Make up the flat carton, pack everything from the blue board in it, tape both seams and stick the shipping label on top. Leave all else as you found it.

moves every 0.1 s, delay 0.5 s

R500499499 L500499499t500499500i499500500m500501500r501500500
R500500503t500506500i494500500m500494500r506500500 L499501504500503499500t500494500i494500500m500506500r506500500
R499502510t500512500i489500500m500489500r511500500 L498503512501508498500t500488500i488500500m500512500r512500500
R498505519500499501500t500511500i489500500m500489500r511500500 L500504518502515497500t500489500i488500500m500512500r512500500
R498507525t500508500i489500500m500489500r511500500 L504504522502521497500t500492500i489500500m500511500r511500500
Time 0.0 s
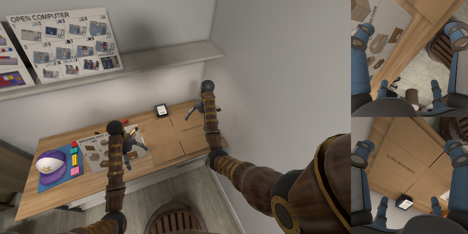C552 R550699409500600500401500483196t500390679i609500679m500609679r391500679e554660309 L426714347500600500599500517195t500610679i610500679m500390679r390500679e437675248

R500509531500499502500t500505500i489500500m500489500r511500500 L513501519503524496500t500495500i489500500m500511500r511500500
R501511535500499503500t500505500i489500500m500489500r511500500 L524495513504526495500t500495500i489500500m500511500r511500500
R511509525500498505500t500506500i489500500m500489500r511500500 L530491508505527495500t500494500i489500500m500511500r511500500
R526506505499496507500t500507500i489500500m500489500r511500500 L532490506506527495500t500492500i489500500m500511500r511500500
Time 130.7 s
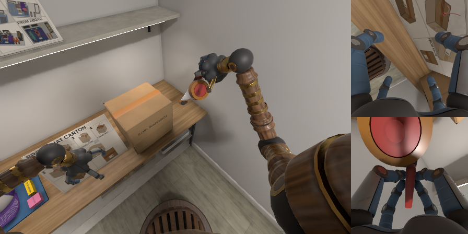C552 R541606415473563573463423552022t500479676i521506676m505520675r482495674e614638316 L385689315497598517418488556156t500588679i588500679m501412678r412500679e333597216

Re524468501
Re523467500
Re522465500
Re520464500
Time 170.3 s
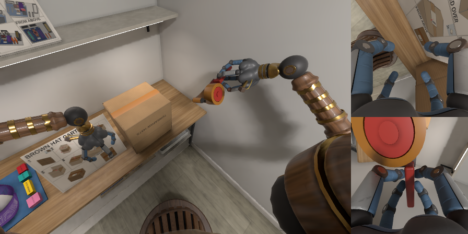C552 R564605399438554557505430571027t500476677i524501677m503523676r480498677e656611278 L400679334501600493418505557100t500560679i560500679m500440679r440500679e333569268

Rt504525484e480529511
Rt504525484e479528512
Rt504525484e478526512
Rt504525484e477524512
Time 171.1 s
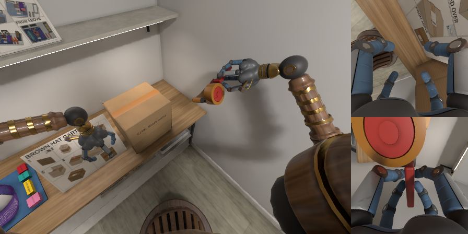C552 R564605399438554557505430572027t500476677i524501677m503523676r480498677e647625282 L400679334501600493418505557100t500560679i560500679m500440679r440500679e333569268

Rt504525484e477517513
Rt504525484e481512511
Rt504525484r525518484
Rt504525484
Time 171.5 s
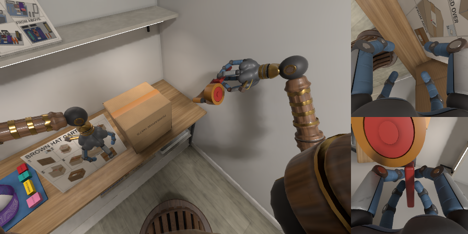C552 R564605399438554557505430572027t500477677i524501677m503523676r480498677e637636286 L400679334501600493418505557100t500560679i560500679m500440679r440500679e333569268

Rt504525484
Rt504525484
Rt504525484
R499497500500500500500t504525484 L500497500t500504500i504500500m500496500r497500500
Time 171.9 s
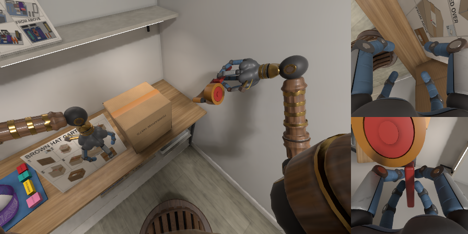C552 R564605399438554557505430572027t500477677i524501677m503523676r480498677e627643291 L400679334501600493418505557100t500560679i560500679m500440679r440500679e333569268

R492494507503498500500t504525484 L502489503500499500500t500509500i509500500m500491500r491500500
R483489514507497500500t504525484 L504479506500497500500t500514500i514500500m500486500r486500500
R475485523512496499500t504525484 L506469510501496500500t500516500i517500500m500483500r483500500
R469481529516495498500t504525484 L508461513501495501500t500517500i518500500m500482500r482500500
R466479531518494498500t504525484e490494524 L509456515500494501500t500513500i514500500m500486500r485500500e506475514
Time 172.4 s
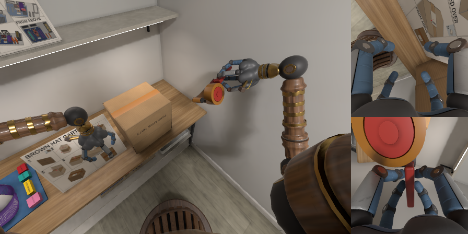C552 R564605399438554557505430571027t500476677i524501677m503523676r480498677e627644291 L400679334501600493418505557100t500560679i560500679m500440679r440500679e333569268

R465478533518495497500t504525484e489493525 L509453516500494500500r491500500e507473514
R464478533519496497500t504525484e486494525 L509452516501494500500t500503500e507475512
R464477532519496497500t504525484e485494524 L510453515501494500500e508476512
R464477533519497497500t504525484e484493525 L509453515500494500500e509476513
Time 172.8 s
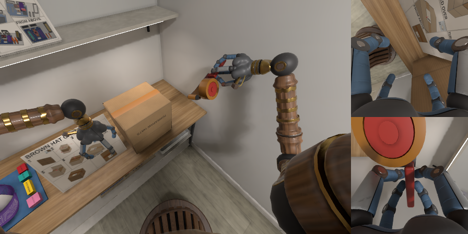C552 R555600408436547561499421561027t500476677i524501677m503523676r480498677e625643296 L402668338501600494416504553134t500577679i576500679m500424679r424500679e334565270

R464477533520498497500t504525484e483493525 L509453516500494500500e510477513
R464478533520499497500t504525484m479472481e482492525 L509453516501494500500e510477513
R464478533519499496500t504525484 L510453516501494500500e511478513
R464478533519500496500t504525484 L509453516501494500500e513477514
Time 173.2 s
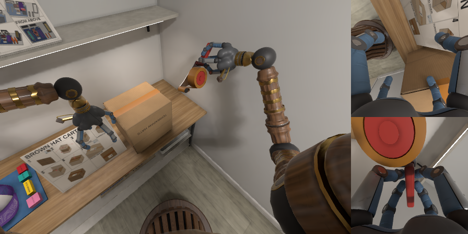C552 R540591424433533567490407536027t500476677i524501677m503523676r480498677e620639307 L407648345501600495411503545155t500587679i587500679m500413679r413500679e336553274

R467483533518501497500t504525484 L511456518500493500500e515478517
R475501532513501501500t504525484 L515464526501491500500e519483525
R487521529505501506500t504525484 L519474534501491501500e522489532
R501539521497502511500t504525484r526519483 L522489539501490501500e525497538
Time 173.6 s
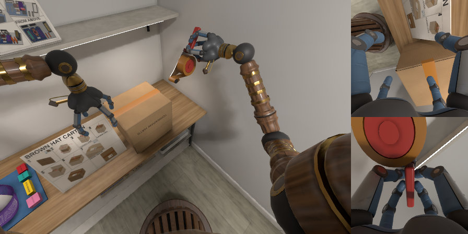C552 R524581440432518571482402507027t500477677i524501677m503523676r480498677e614635318 L411627352501600496407502536155t500587679i587500679m500413679r412500679e340541278

R512548514491501513500t504525484 L524501542502489500500e526504540
R515552510489500513500t504525484 L524509540502490500500e527508540
R515550509488501513500t504525484 L521517535502491501500
R513551509488501513500t504525484 L513531522502494501500
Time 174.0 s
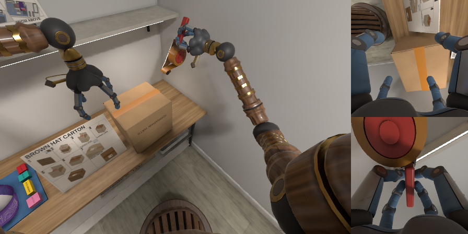C552 R511579456433504574480403486027t500477677i524501677m503523676r480498677e606631328 L417610363501600498403501525155t500587679i587500679m500413679r412500679e347531284

R511551509489500513500t504525484 L505541509502497500500e506525516
R507551506489500512500t504525484 L500540502e501522509
R505552503488500512500t504525484 L499533498e500521507
R503552500488501513500t504525484 L499528497e499517504
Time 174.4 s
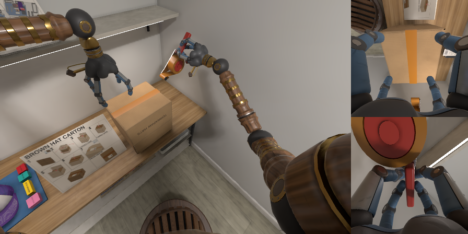C552 R515600462433501574498400499027t500477677i524501677m503523676r480498677e601640322 L427611381500600498400500510155t500587679i587500679m500413679r412500679e357531300

R501552499488501513500t504525484 L499525498
R499551498489500512500t504525484 L500524499
R500547498490500510500t504525484e484507497 L500524498
R499537498492500508500t504525484e488503500 L500522498
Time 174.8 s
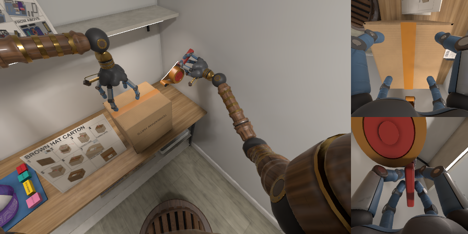C552 R520624466433501574517403516027t500477677i524501677m503523676r480498677e596647316 L430627386500600499400500505155t500587679i587500679m500413679r412500679e362539307

R500523499494501506500t504525484e491501502 L500518499
R499511498496500504500t504525484e495500503 L500509499
Rt504525484e498498504 L500502498
Rt504525484 Lm500499500
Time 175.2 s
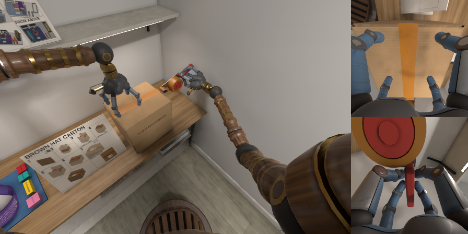C552 R520648466433500574534411531027t500477677i524501677m503523676r480498677e588654312 L429639386500600500400500505155t500587679i587500679m500413679r412500679e361546309

Rt504525484 Li501500500
Rt504525484
Rt504525484
R501497499t504525484
